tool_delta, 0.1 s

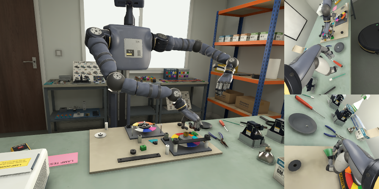R 280 419 885, 0 100 -2, 95 0 -32, 18, tips 17 24 107, 17 69 107, 6 44 74, -10 40 66, -22 39 59. L 519 257 1124, 0 100 0, 67 0 74, 34, tips 15 -22 125, 23 -71 125, 7 -72 125, -9 -40 66, -21 -39 59. Base. Camera 444, 1 24 97, 100 -3 0

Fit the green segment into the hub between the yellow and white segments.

R497499501499497468499t500500500i500499500m500500500r500500500l500500500 L500500500500500500501t500500500i501500501m500500500r500500500l499500500 B500500500
